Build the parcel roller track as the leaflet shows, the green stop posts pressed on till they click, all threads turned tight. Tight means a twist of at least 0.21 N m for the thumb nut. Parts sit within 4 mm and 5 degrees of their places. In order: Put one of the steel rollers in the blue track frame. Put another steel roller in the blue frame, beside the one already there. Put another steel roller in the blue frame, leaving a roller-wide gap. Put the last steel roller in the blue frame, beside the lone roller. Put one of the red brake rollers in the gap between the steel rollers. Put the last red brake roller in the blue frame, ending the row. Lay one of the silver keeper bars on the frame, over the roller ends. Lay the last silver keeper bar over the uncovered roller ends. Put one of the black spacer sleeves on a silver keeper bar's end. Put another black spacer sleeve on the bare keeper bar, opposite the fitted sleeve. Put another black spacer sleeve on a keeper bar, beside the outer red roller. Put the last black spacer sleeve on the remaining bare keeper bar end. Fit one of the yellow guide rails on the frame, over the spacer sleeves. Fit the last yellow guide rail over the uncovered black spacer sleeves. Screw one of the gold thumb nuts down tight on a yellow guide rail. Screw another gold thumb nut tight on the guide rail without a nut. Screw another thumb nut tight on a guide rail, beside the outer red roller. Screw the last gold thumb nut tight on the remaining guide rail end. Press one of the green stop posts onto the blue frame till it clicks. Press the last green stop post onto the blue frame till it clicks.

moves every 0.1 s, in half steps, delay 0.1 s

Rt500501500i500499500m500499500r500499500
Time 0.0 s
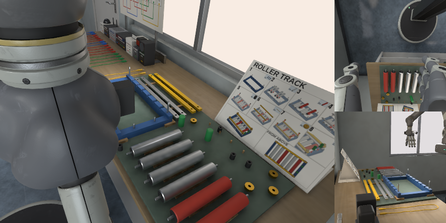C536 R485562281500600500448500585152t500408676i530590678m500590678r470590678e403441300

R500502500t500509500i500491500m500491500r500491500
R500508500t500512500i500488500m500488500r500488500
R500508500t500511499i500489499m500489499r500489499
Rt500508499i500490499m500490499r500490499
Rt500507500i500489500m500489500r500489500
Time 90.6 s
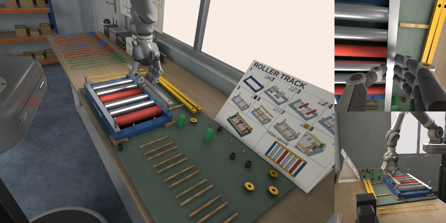C536 R488607454504600504583495556014t500481675i530518678m500518678r470518678e468471381

hold
R498500501
R500504500498500501500
R500508500
R500508500
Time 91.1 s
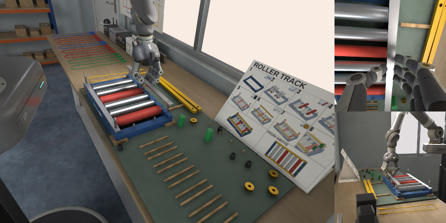C536 R488608454503600503583495556014t500481675i530518678m500518678r470518678e468471381

R500508500
R500508500
hold
hold
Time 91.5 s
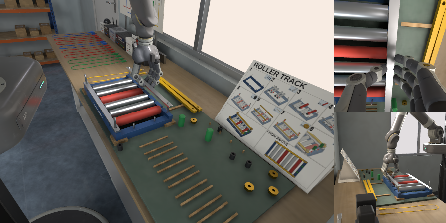C536 R488610454503600503583495556014t500481675i530518678m500518678r470518678e469473382

hold
R500502497t500521491i500487495m500488496
R502506499
R500516500
R500524500
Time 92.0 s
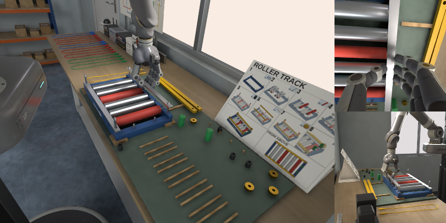C536 R488611454503600503583495556014t500480675i530518678m500518678r470518678e469473382

R499528498
R502528499
R502522499
R500514500
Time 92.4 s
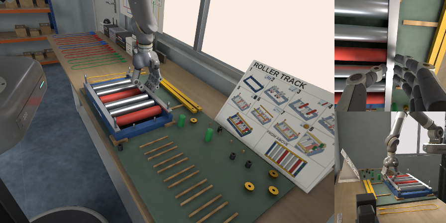C536 R488617454503600503583496556014t500480675i530518678m500518678r470518678e470477385

R497508500
R499502498
hold
hold
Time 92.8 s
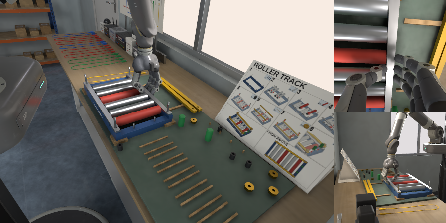C536 R488620454503600503583495556014t500480675i530518678m500518678r470518678e470478386

R500500500t500516494i500490496m500491497r500491497
R500502500t500505498i500497499m500497499r500497499
Rt500499500i500501500m500501500r500501500
Rt500498500i500502500m500502500r500502500
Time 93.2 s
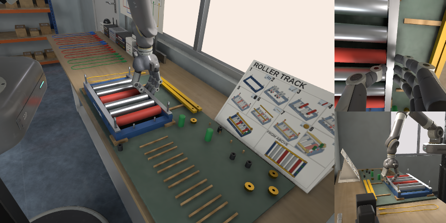C536 R488620454503600503583495556015t500480676i530518678m500518678r470518678e470478386

Rt500497500i500503500m500503500r500503500
Ri500503500m500503500r500503500
hold
R500496500t500498500
R500484500
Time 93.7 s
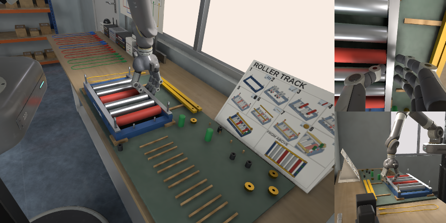C536 R488620454503600503583495556022t500477676i530522678m500522678r470522678e470479386

R502470499t500499500r500501500
R503460495498500501500m500501500e503480479
R508456491
R518456484497500503500
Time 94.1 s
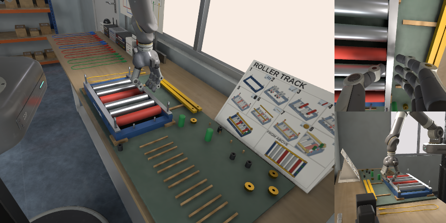C536 R488614453503600503583496556024t500475676i530522678m500522678r470523678e470475383

R523456478
R534454469497500503500
R538456465495500504500
R532466470
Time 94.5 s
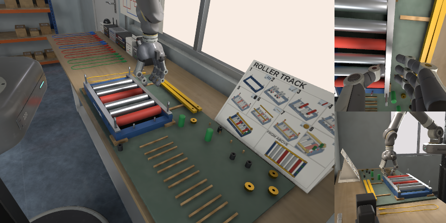C536 R494604448502600501583498556024t500475676i530522678m500523678r470523678e471470376

R523476478
R511488488
hold
hold
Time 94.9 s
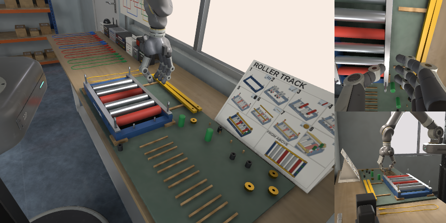C536 R499598443500600500583500556024t500475676i530522678m500523678r470523678e472467371

hold
Rt500499500i500502500m500501500r500502500
Rt500488504i500519504m500511503r500518504
Rt500466507i500554503m500534506r500554503
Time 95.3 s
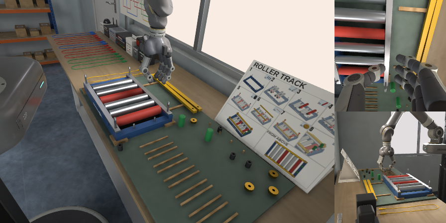C536 R499599443500600500583500556026t500475676i530524678m500524678r470524679e472467372

Rt500444503i500582489m500548503r500582489
Rt500444496i500573480m500548497r500573480
Ri500543481m500537494r500542481
Rm500521495r500516490
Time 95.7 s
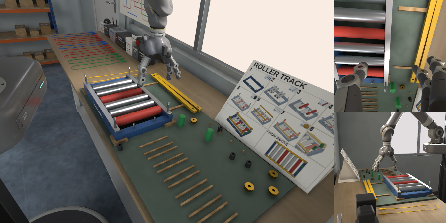C536 R499599443501600500583500556132t500420680i530608669m500576682r470608670e472467372

Rt500491497i500512490r500513490
Rt500496499
R503500497t500503499m500496499
R514502486t500512500i500503498m500488500
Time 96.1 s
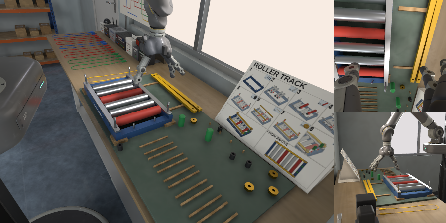C536 R499599443501600500583500556152t500408676i530623658m500590678r470624658e472467372

R526504472501498502500m500488500
R537508460501494502500t500510499m500489500
R543510455500492500500t500508499m500489499
R546510453500488500500t500507500m500489500
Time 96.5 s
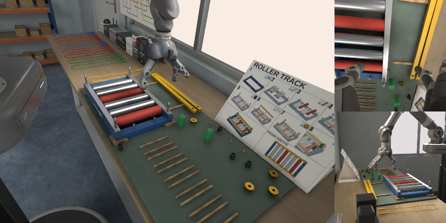C536 R505600437500600500581500559130t500421676i530625657m500574678r470624657e475467368

R546510453500486500500t500506500m500488500
R548510451500486500500t500507500m500488500
R548510451502486499500t500508499m500488500
R546510453502486499500t500508499m500488500
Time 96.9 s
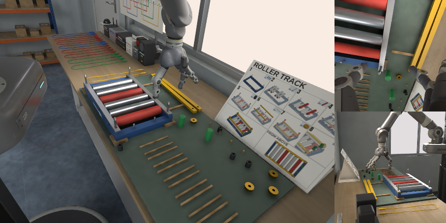C536 R516602426500600501574499567107t500429676i530625657m500559678r470624657e480468361

R544510452499488498500t500508500m500488500
R546510453499488498500t500509500m500488500e524510466
R546510453500486500500t500510500m500488500
R548510451500486500500t500510500m500488500
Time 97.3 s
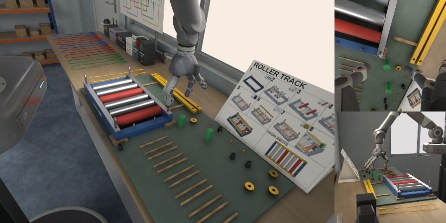C536 R526604416501600501567499574083t500439676i530625657m500545678r470624657e485469354

R546510453502486499500t500510500m500488500
R546510453502486499500t500509500m500488500
R546510453500486500500t500511500m500488500
R546510453500486500500t500512500m500495500
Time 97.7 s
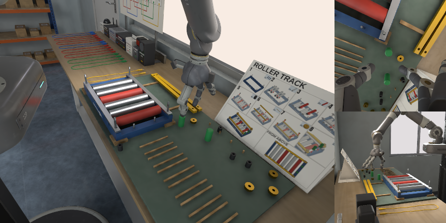C536 R537607405501600502558498581058t500450676i530625657m500531678r470624657e489472346

R546510453502486499500t500512500m500496500
R546510453500486497500t500512500
R545510451499486498500t500512500
R546510453500488500500
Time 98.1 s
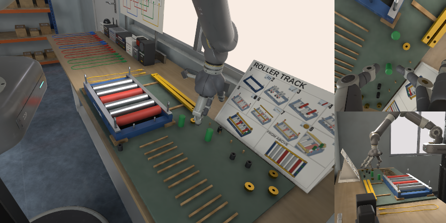C536 R547609394501600502548498587039t500463676i530625657m500525678r470624657e493475339

R546510453502488499500t500505498i500498501m500490497r500499501
R546510453502486499500t500504500i500500499m500499500r500500499
R546510453500486500500t500505499i500499500m500494498r500499500
R546510453500486500500t500511497i500495504m500487495r500497503
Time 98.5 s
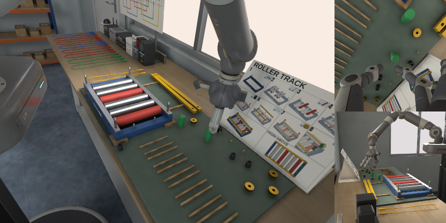C536 R557611384501600503539497592027t500470675i530623658m500521677r470623659e497480333

R546510453502486499500t500501500i500501500m500501500r500503497
R547510450502490499500t500499501m500508503
R545508454499492498500t500497502r500504496
R539508462499494498500i500501499
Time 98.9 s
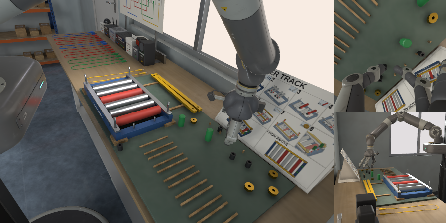C536 R568614373501600504530496595024t500474675i530624657m500521677r470623658e501486326

R529506473
R514504486500500500500m500501500
hold
Ri500502498
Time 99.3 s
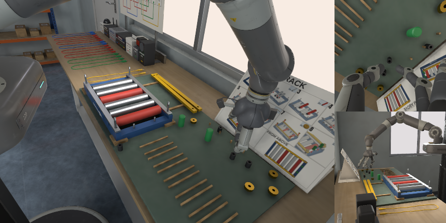C536 R573615368501600504528496596028t500473676i530623658m500524678r470624657e502490324

R500498500
R500504497
R500522500e506516495
R498540501
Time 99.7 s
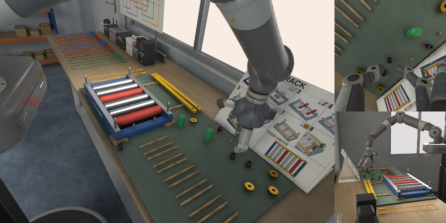C536 R573616368501600503528497596028t500473676i530623659m500524678r470624657e502490324

R500548500
R501544502
R500536500i500503497
R500524500
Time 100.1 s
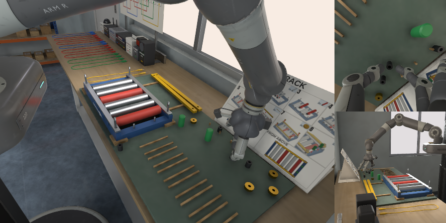C536 R573625368501600503528497596028t500473676i530623659m500524678r470624657e505496324

R500512500
hold
hold
R502500499t500505500i500502498m500495500
R500502497
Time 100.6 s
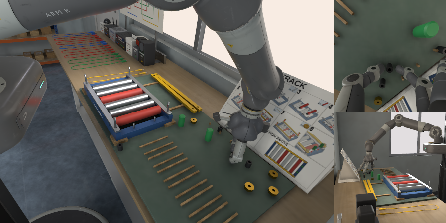C536 R573628368501600503528497596028t500473676i530622659m500524678r470624657e506498325

Rt500505500m500495500
R500500500t500505500m500494500
Rt500505500m500495500
Rt500505500m500494500
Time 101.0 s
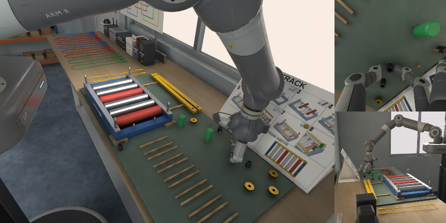C536 R573628368501600503528497596017t500478676i530621660m500519678r470624657e506498324

Rt500504498m500494497r500499501
Rt500507496i500499501m500487494r500494505
Rt500511495i500495504m500482491r500493506
Ri500492506m500483493r500492506
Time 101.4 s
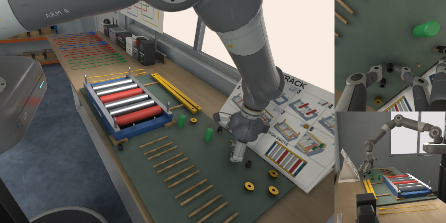C536 R573628368501600503528497596013t500480676i530621660m500517678r470623658e506499324

R500496500i500491506r500492506
R500484500t500511496i500492506r500492506
R498466501i500492505r500492505
R489452512i500492505r500492505
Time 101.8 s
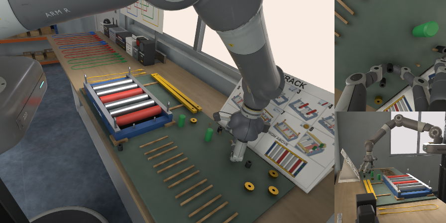C536 R573627368501600503528497596012t500481675i530611668m500516677r470613666e506498324

R474446528i500496503r500492505
R453452553500502500500i500495503r500492505
R434464574500506500500i500497501r500492504
R425476585500506500500i500501499r500493503
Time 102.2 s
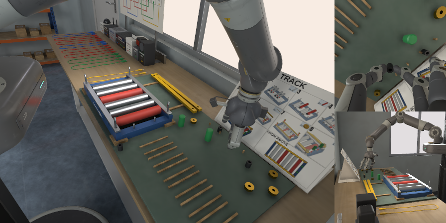C536 R567616375501600504529496596012t500481675i530605672m500516678r470603672e502488326

R423482586498506501500i500499500r500494502e479468544
R423484586498508501500i500496502
R423484586501508502500
R422484587501508502500
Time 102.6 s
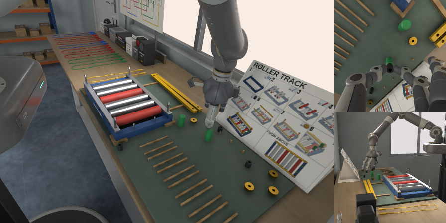C536 R550611393502600503534497594012t500481675i530601674m500516678r470595676e496479337

R423484586501508502500i500497501
R423484586501506502500
R423484586500506500500
R422486587500508500500i500498501
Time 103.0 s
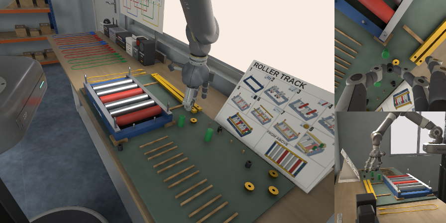C536 R533608413501600504540496592012t500481675i530597676m500516678r470594676e490474348

R422484587500508500500
R423484586500508503500e473498552
R425484585501506502500e473502552
R425486585500506500500e470502554
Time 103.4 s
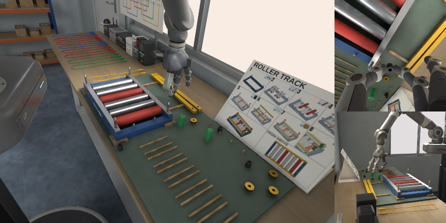C536 R516604432501600503546497589012t500481675i530595676m500516678r470594676e483472361

R422484587500508500500e467502557
R422484587500508500500e464506557
R423484586502508499500e464510557
R423486586501506502500
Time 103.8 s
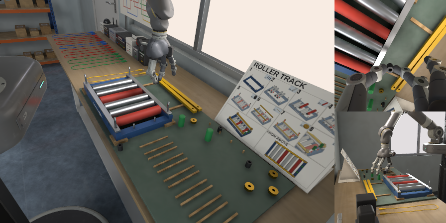C536 R499601452502600503551497586012t500481675i530595676m500516678r470594676e476472374

R422484587501506502500
R423484586502508499500
R423486586502508499500
R423488586500506500500
